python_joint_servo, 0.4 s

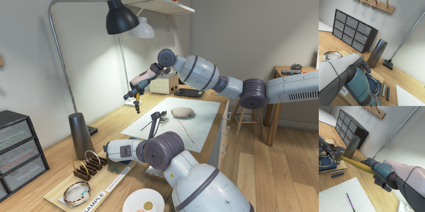R joints 103 13 -31 63 41 -74 -7, 1044 -92 138, 14 1 -99, 86 49 13, 0, tips 83 119 97, 33 54 71, 7 54 66. L joints 70 18 -16 94 17 -58 79, 975 151 50, 52 -65 -55, -78 -63 0, 58, tips 21 -4 153, 21 -111 154, 9 -55 92. Torso joints 271. Base. Camera 601 559 426, 42 -82 -38, -90 -44 -6
right.servo_j([1.798, 0.234, -0.545, 1.095, 0.714, -1.288, -0.127])
right.gripper.move(0.000)
right.move_thumb(0.083, 0.119, 0.097)
right.move_index(0.033, 0.054, 0.071)
right.move_middle(0.007, 0.054, 0.066)
left.servo_j([1.224, 0.308, -0.280, 1.641, 0.293, -1.010, 1.374])
left.gripper.move(0.058)
left.move_thumb(0.021, -0.004, 0.153)
left.move_index(0.021, -0.111, 0.154)
left.move_middle(0.009, -0.055, 0.092)
torso.move(0.271)
base.move(0.000, 0.000, 0.000)

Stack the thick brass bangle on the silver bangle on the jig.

right.servo_j([1.800, 0.233, -0.543, 1.093, 0.717, -1.290, -0.127])
right.move_thumb(0.084, 0.118, 0.098)
right.move_index(0.033, 0.056, 0.070)
right.move_middle(0.007, 0.056, 0.066)
left.servo_j([1.327, 0.355, -0.322, 1.663, 0.314, -1.146, 1.325])
left.gripper.move(0.057)
left.move_thumb(0.021, -0.005, 0.153)
left.move_index(0.021, -0.111, 0.155)
left.move_middle(0.009, -0.054, 0.092)
